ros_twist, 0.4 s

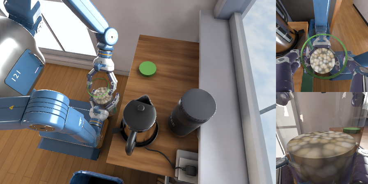R 441 66 10, 0 100 -3, 100 0 0, 112, tips 0 -65 145, 12 64 147, -12 64 147. L 446 43 113, -6 -69 -72, -100 9 -1, 90, tips 0 58 145, 12 -50 147, -12 -49 147. Camera 676 -246 722, -8 45 -89, 98 19 0

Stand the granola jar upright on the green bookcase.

right_twist: {linear: {x: 0.001, y: -0.054, z: 0.002}, angular: {x: 0.00, y: 0.00, z: 0.00}}
right_gripper: {position: 0.126}
right_thumb: {thumb_x: 0.000, thumb_y: -0.026, thumb_z: 0.001}
right_index: {index_x: 0.000, index_y: 0.024, index_z: 0.000}
right_middle: {middle_x: 0.000, middle_y: 0.024, middle_z: 0.000}
left_twist: {linear: {x: 0.000, y: 0.008, z: -0.001}, angular: {x: 0.00, y: 0.00, z: 0.00}}
left_gripper: {position: 0.075}
left_thumb: {thumb_x: 0.000, thumb_y: 0.000, thumb_z: 0.000}
left_index: {index_x: 0.000, index_y: 0.000, index_z: 0.000}
left_middle: {middle_x: 0.000, middle_y: 0.000, middle_z: 0.000}
